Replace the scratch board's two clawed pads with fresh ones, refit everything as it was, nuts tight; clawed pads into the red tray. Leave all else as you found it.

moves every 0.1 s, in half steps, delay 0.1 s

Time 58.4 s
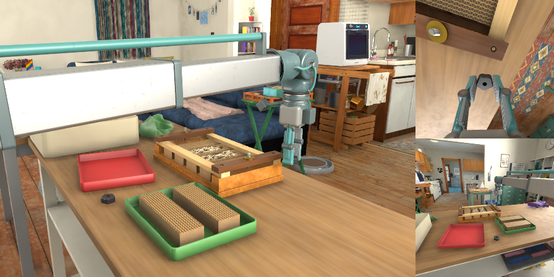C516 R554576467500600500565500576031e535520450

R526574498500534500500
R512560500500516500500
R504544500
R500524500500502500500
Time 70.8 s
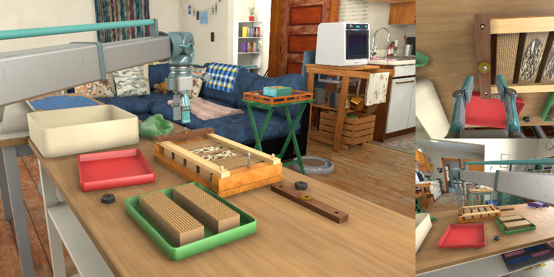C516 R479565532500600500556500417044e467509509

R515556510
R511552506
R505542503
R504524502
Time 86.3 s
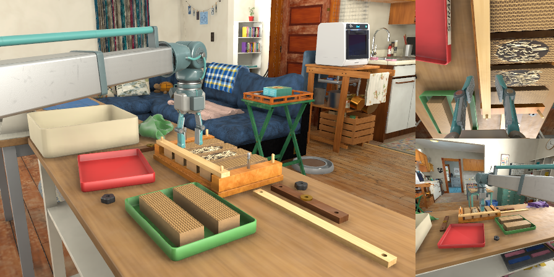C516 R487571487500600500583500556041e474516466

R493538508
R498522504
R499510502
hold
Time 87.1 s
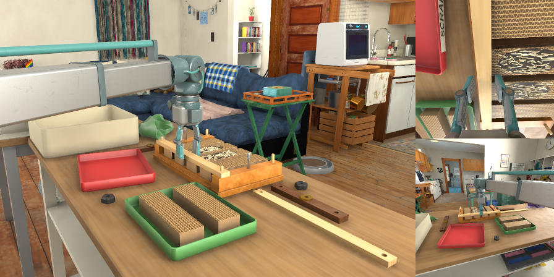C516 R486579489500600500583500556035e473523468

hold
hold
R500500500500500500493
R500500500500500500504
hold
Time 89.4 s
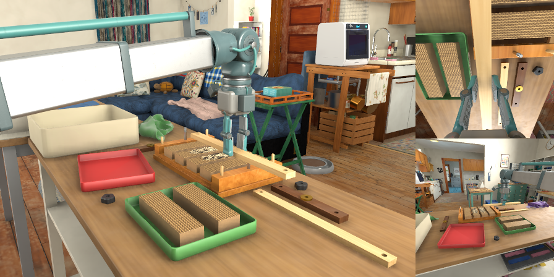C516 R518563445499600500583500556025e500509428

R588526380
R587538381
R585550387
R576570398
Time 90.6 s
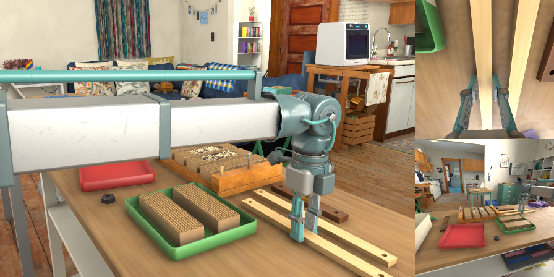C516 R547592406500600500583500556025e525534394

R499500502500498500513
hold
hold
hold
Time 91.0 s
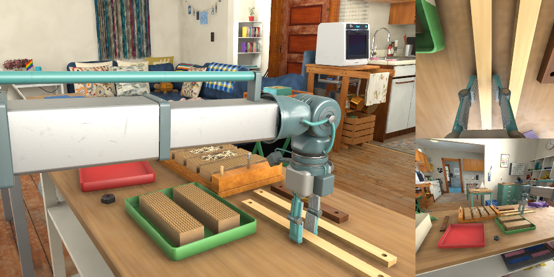C516 R547592406500600500582500557035e525534394

hold
hold
R500484500
R498466504500504500500
R488450523500514500500
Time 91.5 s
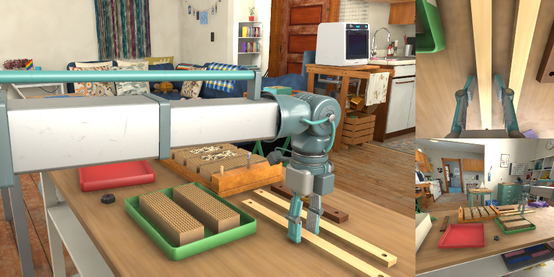C516 R547591406500600500582500557038e525534394

R475446546500526500503
R462448575500538500500
R452450592500550500506
R445454605500556500500
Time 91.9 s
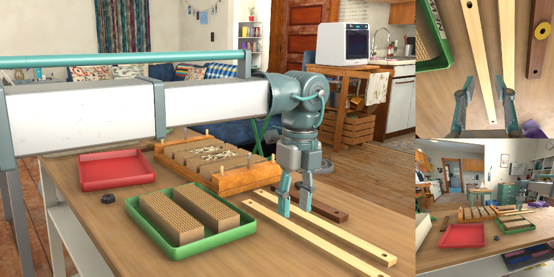C516 R542582415500600500591500542044e522526400

R443456608500558500504
R442460610500558500500
R442464610500560500503
R441468612500560500500
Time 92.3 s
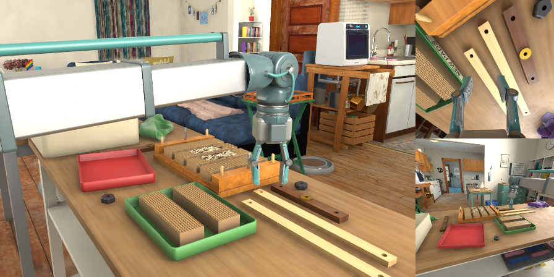C516 R532574434500600500600500508050e514519417

R441470612502560501503
R441474612502560501500
R441476612502560501500
R441480612500562500500
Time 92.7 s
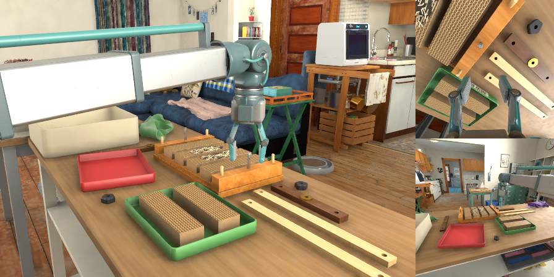C516 R522569453500600500596500472055e505514434

R441484612500562500500
R441490612500562500500
R441498612502560501500
R445512605502556501500
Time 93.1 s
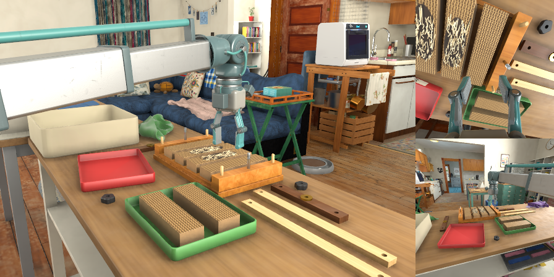C516 R512566473500600499579499438055e496511452

R452526592502550501500
R466536566500536500500
R478538540500522500500
R491528516500510500500
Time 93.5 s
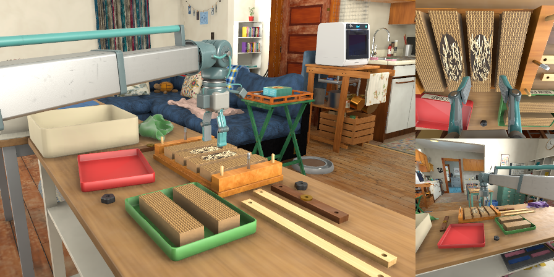C516 R504570488500600500559500419055e489514468

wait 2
R500500500
hold
R501502503
R513516509
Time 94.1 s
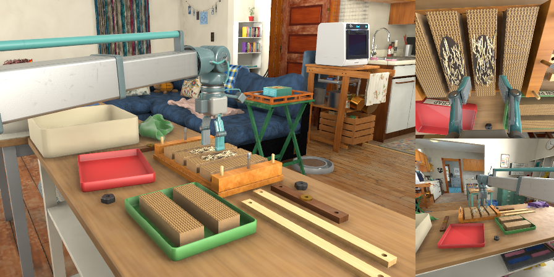C516 R503573490500600500556500417055e488517470

R523530517
R528542520
R524544518
R517540511
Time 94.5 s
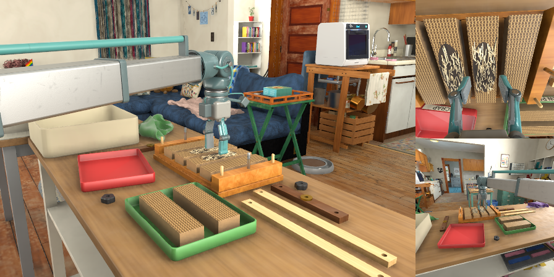C516 R506577492500600500556500417055e491521472

R509532505
R504520502
hold
hold
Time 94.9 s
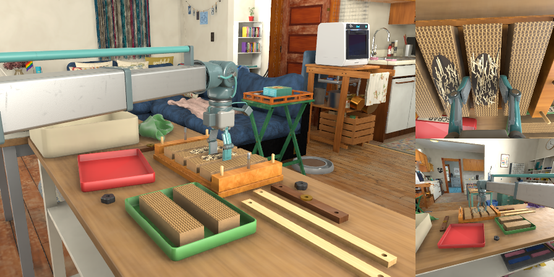C516 R508583493500600500556500417055e493527473

R500500500500500500494
hold
hold
hold
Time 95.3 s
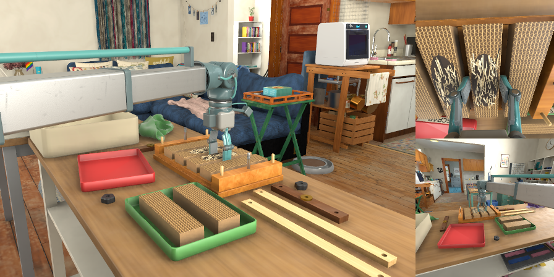C516 R508584493500600500556500417052e493527473

hold
hold
R500484500500500500497
R500466500
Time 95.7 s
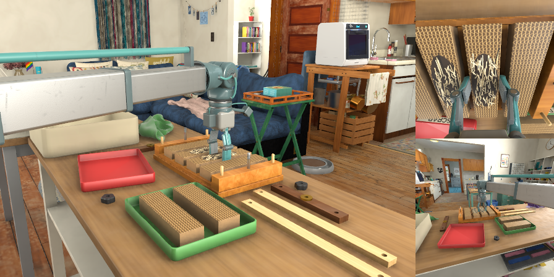C516 R508584493500600500556500417051e493527473

R500450500
R498446499
R484448496500492500500
R465456492500484500500
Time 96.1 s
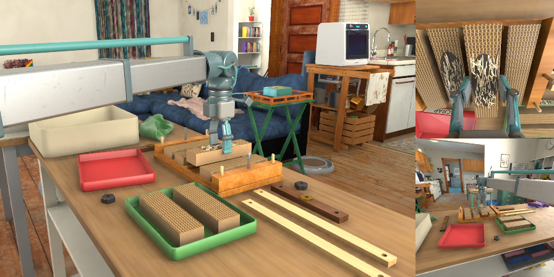C516 R508575493500600500557500418050e493520473

R432466488500468500500
R407476483500456500500
R386486479500446500500
R381494476500442500500
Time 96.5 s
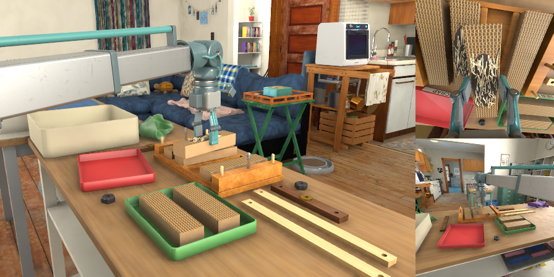C516 R496570491500600500572500431050e484515471

R378498477500440500500
R380500478500442500500
R380502478500442500500
R378504477499442502500
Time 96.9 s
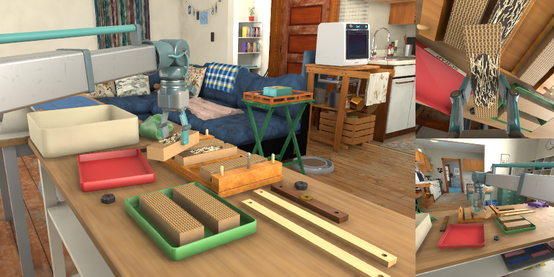C516 R475569487501600500592499461050e464514466

R378506477499442502500
R378506477499442502500
R378506477500442500500
R380506478500442500500
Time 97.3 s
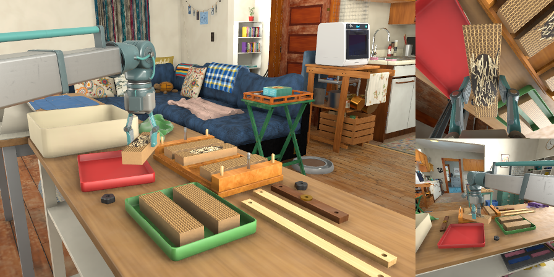C516 R453570483500600500600500495050e445515461

R386506479500444500500
R399508481499450502500
R422506485499462502500
R444504490499474502500
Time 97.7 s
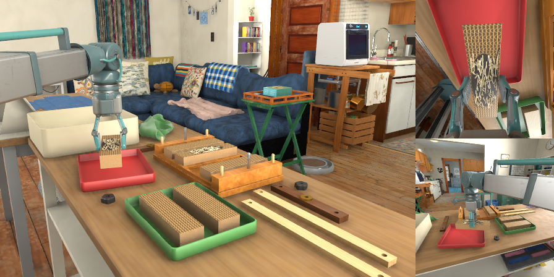C516 R433571479501600500596500528050e426516456

R469502494502486501500
hold
hold
R500500500499500502500
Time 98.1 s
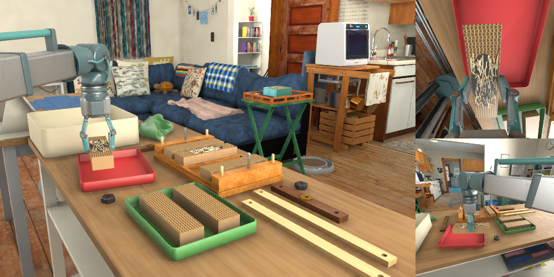C516 R428572478500600500593500537050e420517454

hold
hold
R490504522
R483512543
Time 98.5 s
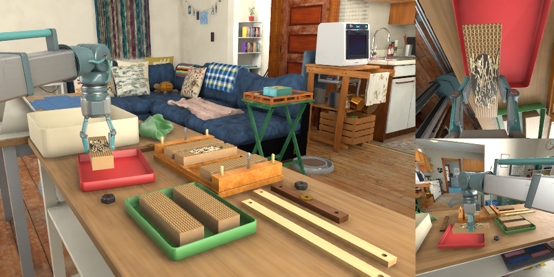C516 R428572478500600500593500537050e420517455

R476526564
R476542564
R482554545
R490562522
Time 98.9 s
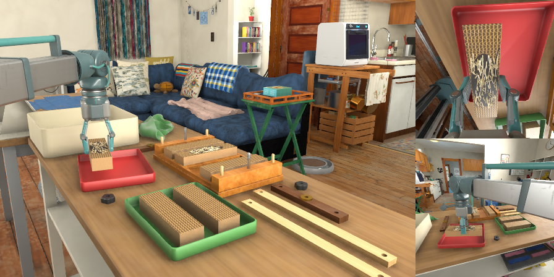C516 R424577488500600500593500537050e418520463

R497558505
R500546500
R500528500
hold
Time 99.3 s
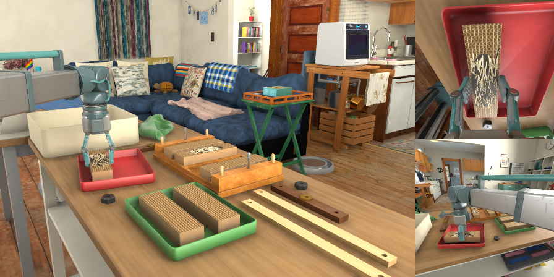C516 R423587490500600500593500537050e417529466

hold
R500502500500500500508
hold
hold
hold
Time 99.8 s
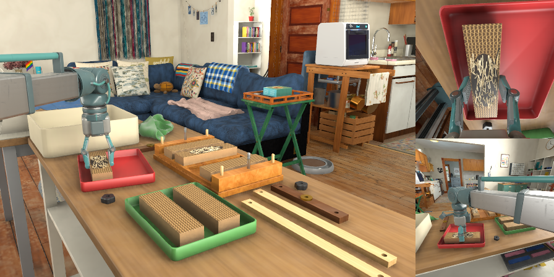C516 R423587490500600500593500537054e417530466

hold
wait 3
R500482500
R504466497
R519456485
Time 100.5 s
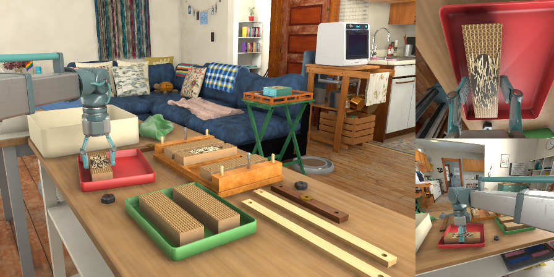C516 R423587490500600500593500537059e417530466

R539458466500498500500
R568470442500496500500
R591478420500492500500
R610488407500492500500
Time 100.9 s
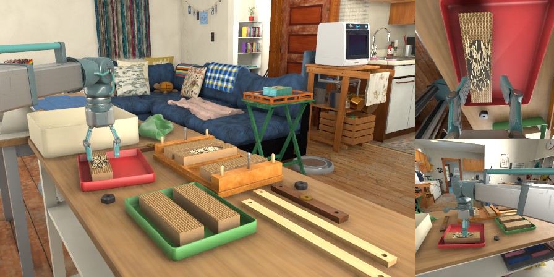C516 R429580485500600500593500538059e422523461

R615494401500490500503
R615498401500490500500
R616500399499490497500
R618502400499492497500
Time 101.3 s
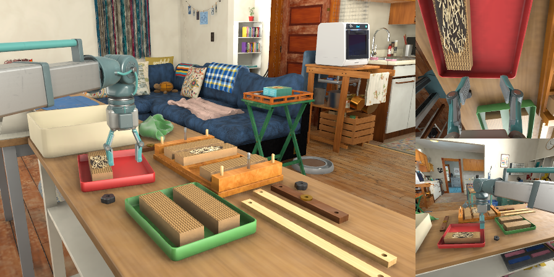C516 R449578468499600500590501543061e438522446

R617504402499492497500
R615504401500492500500
R615506401500490500500
R615506401498490499500
